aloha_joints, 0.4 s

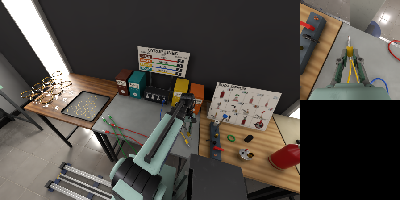R joints 104 85 34 42 -21 -108 137, -133 -412 109, -23 46 -85, 90 44 0, 16. Torso joints 714. Base. Head -73 45. Camera -21 92 857, 21 -68 -71, -96 -29 0
[1.817, 1.475, 0.034, 0.042, -0.363, -1.886, 2.396, 0.17, 0.714, 0.000, 0.000, 0.000, -1.277, 0.784]

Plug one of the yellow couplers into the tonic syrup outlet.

[1.524, 1.572, 0.022, 0.029, -0.439, -1.837, 2.072, 0.00, 0.714, 0.000, 0.000, 0.000, -1.275, 0.783]
